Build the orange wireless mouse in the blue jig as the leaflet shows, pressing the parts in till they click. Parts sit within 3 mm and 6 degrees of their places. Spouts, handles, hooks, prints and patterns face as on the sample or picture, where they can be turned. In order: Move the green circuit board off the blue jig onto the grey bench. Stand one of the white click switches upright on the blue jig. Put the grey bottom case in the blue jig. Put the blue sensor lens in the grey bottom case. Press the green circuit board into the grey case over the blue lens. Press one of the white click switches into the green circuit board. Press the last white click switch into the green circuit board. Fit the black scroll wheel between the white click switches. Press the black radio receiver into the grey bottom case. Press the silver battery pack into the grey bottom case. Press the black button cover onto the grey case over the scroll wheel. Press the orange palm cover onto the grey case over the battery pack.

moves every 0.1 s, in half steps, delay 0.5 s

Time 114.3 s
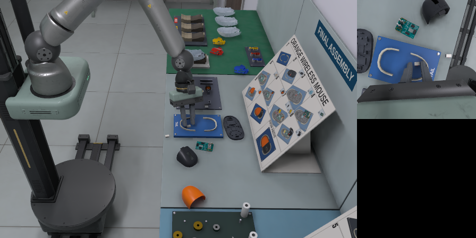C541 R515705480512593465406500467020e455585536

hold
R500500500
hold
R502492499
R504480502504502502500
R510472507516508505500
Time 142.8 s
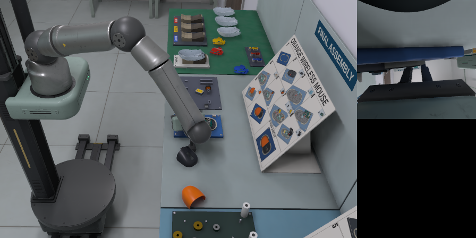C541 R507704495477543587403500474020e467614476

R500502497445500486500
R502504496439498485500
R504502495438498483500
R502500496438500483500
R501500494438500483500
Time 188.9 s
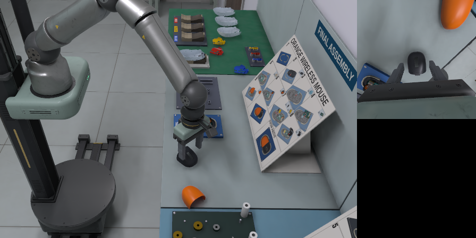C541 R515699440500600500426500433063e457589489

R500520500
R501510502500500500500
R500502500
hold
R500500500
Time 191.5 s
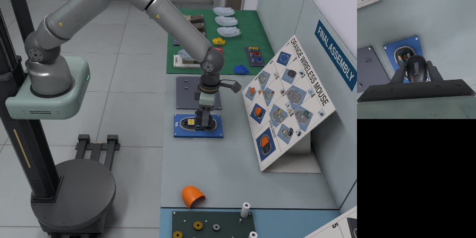C541 R530692476500600500487500401052e458586502

hold
hold
R499502498
R499504498
R500510500
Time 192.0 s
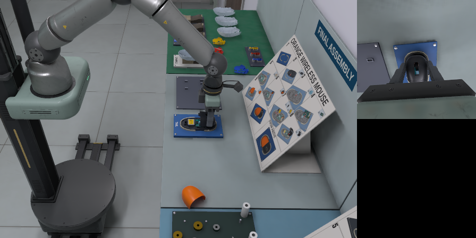C541 R533701483499600500500500400054e462590503

R500514500
R500512500
R500510500
R500514500
R500520500
R500524500
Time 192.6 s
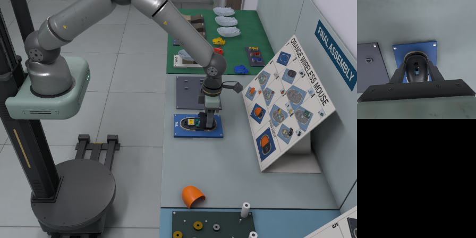C541 R533702482500600500500500400055e462590503

R500530500
hold
hold
R500518500
R500506500
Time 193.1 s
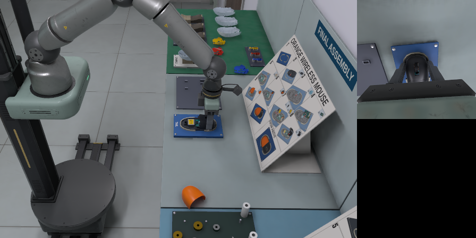C541 R533704482500600500500500400055e463592503

R500500500
R500496500
hold
R500496500
hold
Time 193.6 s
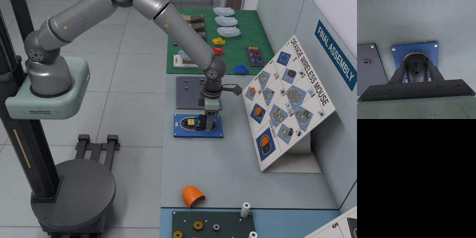C541 R533704482499600500500500400055e463592503

hold
R500500500500500500510
R500500500500500500507
hold
R500502500
R500500500
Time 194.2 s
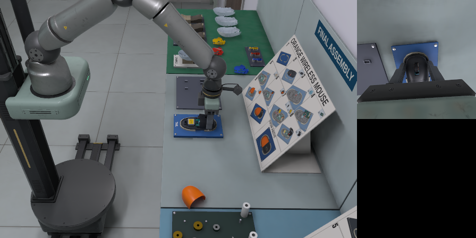C541 R533703482500600500500500400055e463591503

R500488500
R500472500e493488510
R500456500
R499448496500502500500
R493462470500510500500
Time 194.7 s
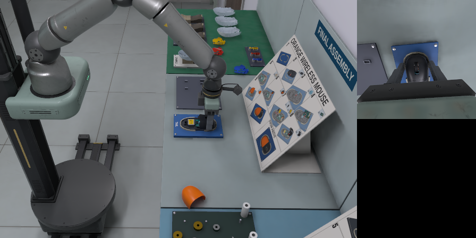C541 R533704482500600500500500400062e463591503

R487484445500518500500
R481496415500530500500
R474498393500538500500
R470500381500542500500
R470500381500542500500
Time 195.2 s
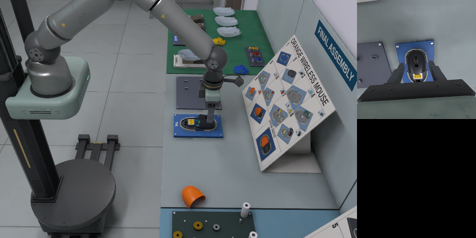C541 R533695482500600500499500400062e460587505

R469500379500542500500
R471502378500542500500
R471500378500542500500
R471502382500542500500
R470512384498542501500
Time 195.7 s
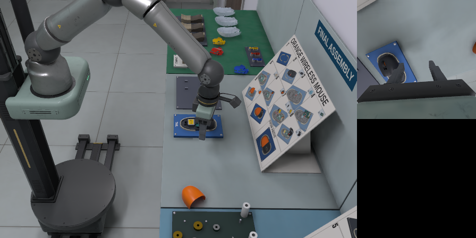C541 R526692455500600500466500406062e458588495

R473524391498540501500
R479528416499530498500
R487526448499518498500
R494514475
R500506493500502500500
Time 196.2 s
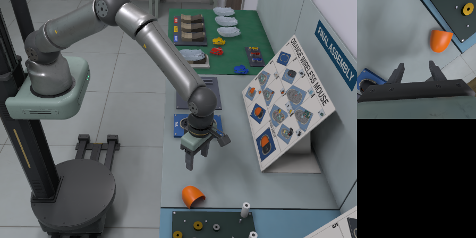C541 R518693422500600501432500427062e458595479

R500500500
hold
R500502500
R500508500
R500516500500502500500
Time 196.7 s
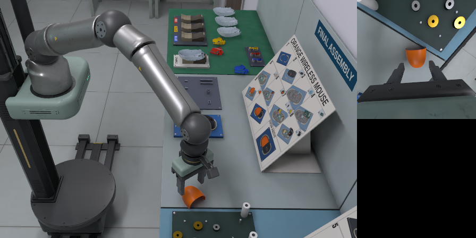C541 R514698405500600500419500441062e459606468

R500528500
R500538500
R500534500
R500522500
hold
R501502502
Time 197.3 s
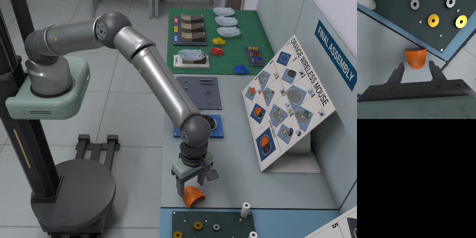C541 R514701405500600500418500442062e459607468

hold
hold
R500500500500500500485
hold
hold
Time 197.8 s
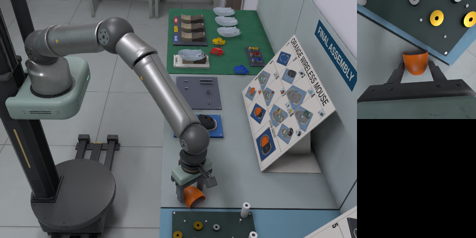C541 R514707405500600500418500442062e460610467

hold
R500498500
R500486503
R500470510500496500500
R500446534500488500500
R501432563500478500500
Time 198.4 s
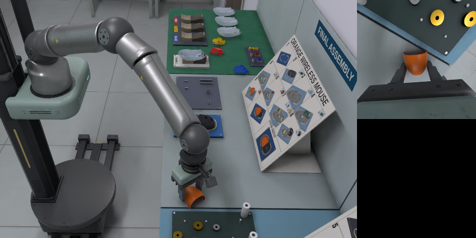C541 R514707405500600500418500442051e460610467

R500436589500468500500
R500454606500462500500
R501476613500460500500
R501492613501460502500e489454563
R502500612500460503500e491464559
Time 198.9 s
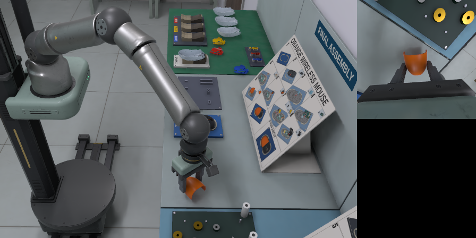C541 R514699411500600500422500437050e459604470

R501500613501460502500e486466552
R499500612500460500500e482468547
R502500612500460500500
R502500612501460502500
R502502608501462502500
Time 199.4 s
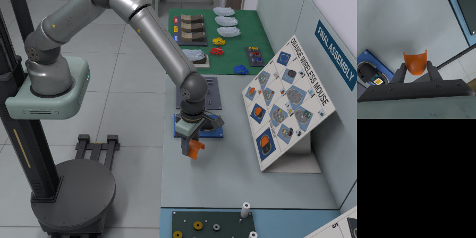C541 R514690440500600500450500413050e454586487

R501506586500470500500
R499516563500478500500
R499534533
R501550512
R501546502502500499500
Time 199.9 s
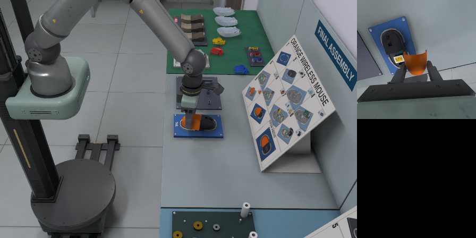C541 R514690471500600500486500401050e449577500

R500532500
R499516498
hold
hold
hold
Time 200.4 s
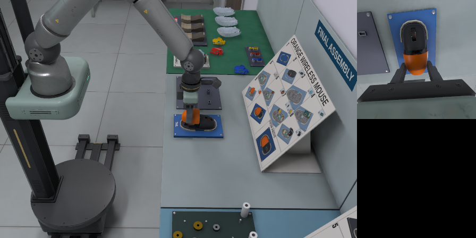C541 R514697482500600500499500400051e451578505

R501500502
R503502500
R503506500
R500506500
R500506500
R500506500
R500514500
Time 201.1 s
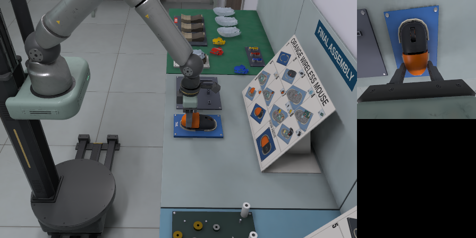C541 R514702482500600500499500400053e453580504

R500520500
R500524500
R500528500
R500530500
hold
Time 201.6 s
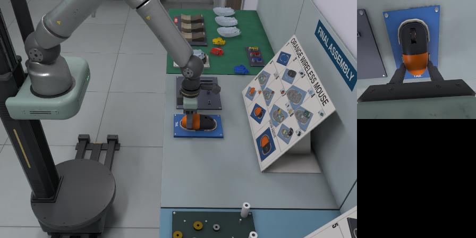C541 R515703482500600500499500400053e454581503

hold
R500518500
R500506500
R500500500
R500496500
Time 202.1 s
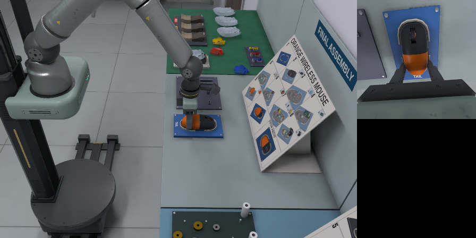C541 R515704482501600500499500400053e454581503

hold
R500496500
hold
hold
R500498500
R500496500
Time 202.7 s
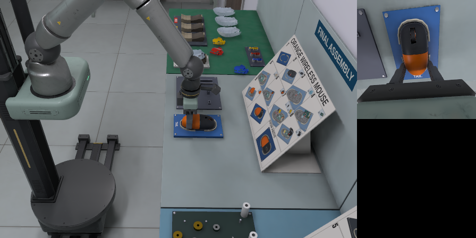C541 R515704483500600500499500400053e454581503

R500500500
R500506500
R500516500
R500520500
R500524500
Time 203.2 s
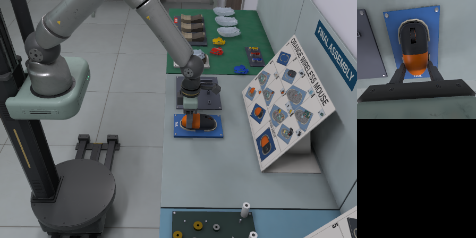C541 R515703483500600500499500400053e454581503

R500530500
R500532500
hold
hold
hold
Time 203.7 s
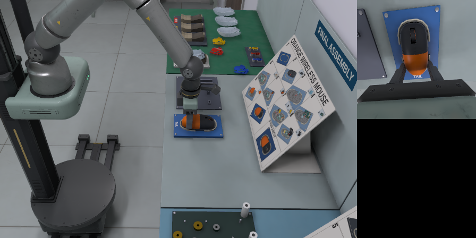C541 R515704483501600500500500400053e454581503

hold
R500530500
R500518500
R500506500
R500500500
R500496500
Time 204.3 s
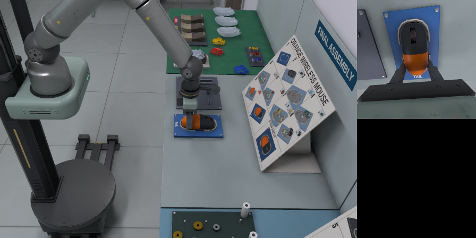C541 R515704483501600500500500400053e454581503

R499494498
hold
hold
R500500500
R500500500500500500511
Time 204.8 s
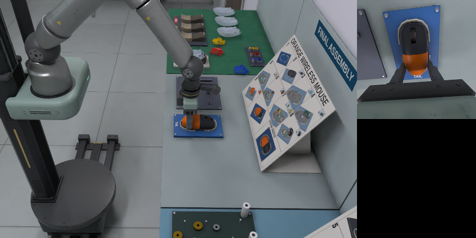C541 R515704483500600500499500400053e454581503

R500502500
hold
hold
R500498500
R500484500
R500466500
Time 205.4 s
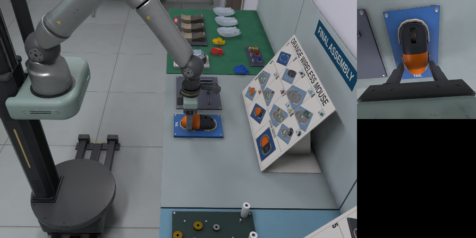C541 R515703482500600500500500400064e454581503

R500438500
R500422500
R501430502
R501454502
R500478500
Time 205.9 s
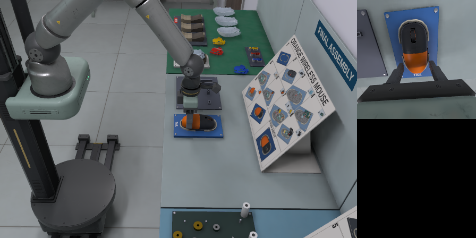C541 R515701482500600500500500400064e453580503

hold
hold
hold
hold
hold
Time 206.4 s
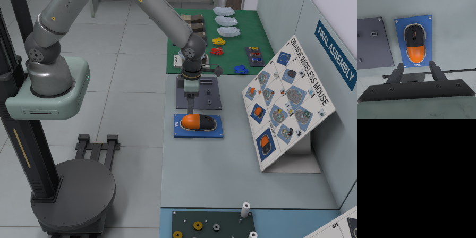C541 R515685482500600500500500400064e445573505

hold
hold
hold
hold
hold
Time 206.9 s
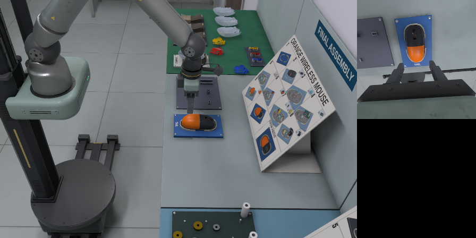C541 R515685482500600500500500400064e445573505

hold
hold
hold
hold
hold
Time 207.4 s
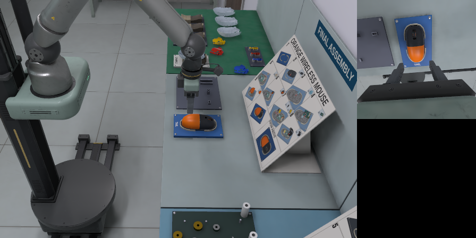C541 R515685482500600500500500400064e445573505

hold
hold
hold
hold
hold
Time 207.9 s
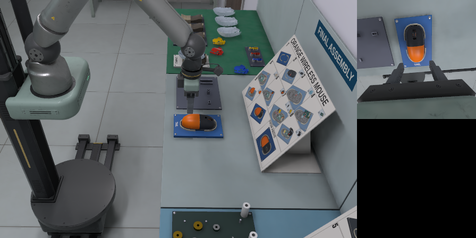C541 R515685482500600500500500400064e445573505

done
